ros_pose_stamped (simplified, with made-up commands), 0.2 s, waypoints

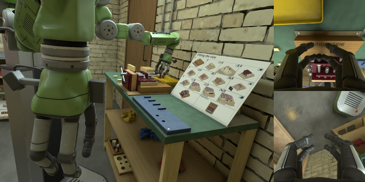R 469 -384 962, -1 0 -100, -35 94 0, 27, tips 18 -22 147, 18 22 147, -18 22 147, -18 -22 147. L 344 566 942, -21 -21 -95, 69 -72 0, 30, tips 18 23 146, 18 -23 147, -18 -14 144, -18 14 144. Base. Camera 646 -554 1153, -37 88 -29, 91 40 8
right_pose: {position: {x: 0.4688, y: -0.3838, z: 0.9616}, orientation: {x: 0.175, y: -0.984, z: -0.002, w: 0.002}}
right_gripper: {position: 0.0271}
right_thumb: {thumb_x: 0.0181, thumb_y: -0.0216, thumb_z: 0.1470}
right_index: {index_x: 0.0184, index_y: 0.0216, index_z: 0.1466}
right_middle: {middle_x: -0.0184, middle_y: 0.0217, middle_z: 0.1465}
right_ring: {ring_x: -0.0184, ring_y: -0.0217, ring_z: 0.1470}
left_pose: {position: {x: 0.3437, y: 0.5660, z: 0.9422}, orientation: {x: 0.917, y: 0.368, z: -0.139, w: 0.057}}
left_gripper: {position: 0.0298}
left_thumb: {thumb_x: 0.0184, thumb_y: 0.0231, thumb_z: 0.1461}
left_index: {index_x: 0.0184, index_y: -0.0227, index_z: 0.1470}
left_middle: {middle_x: -0.0184, middle_y: -0.0141, middle_z: 0.1440}
left_ring: {ring_x: -0.0184, ring_y: 0.0136, ring_z: 0.1442}
base: {forward: 0.0000, left: 0.0000, turn_left: 0.000}

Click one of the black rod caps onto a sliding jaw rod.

right_pose: {position: {x: 0.4686, y: -0.3839, z: 0.9617}, orientation: {x: 0.175, y: -0.984, z: -0.003, w: 0.002}}
right_gripper: {position: 0.0273}
right_index: {index_x: 0.0184, index_y: 0.0217, index_z: 0.1465}
right_middle: {middle_x: -0.0184, middle_y: 0.0221, middle_z: 0.1465}
right_ring: {ring_x: -0.0184, ring_y: -0.0218, ring_z: 0.1471}
left_pose: {position: {x: 0.3378, y: 0.5605, z: 0.9424}, orientation: {x: 0.917, y: 0.369, z: -0.140, w: 0.057}}
left_thumb: {thumb_x: 0.0183, thumb_y: 0.0232, thumb_z: 0.1461}
left_index: {index_x: 0.0184, index_y: -0.0226, index_z: 0.1471}
left_middle: {middle_x: -0.0184, middle_y: -0.0016, middle_z: 0.1386}
left_ring: {ring_x: -0.0184, ring_y: 0.0016, ring_z: 0.1392}
base: {forward: -0.0001, left: 0.0000, turn_left: 0.000}
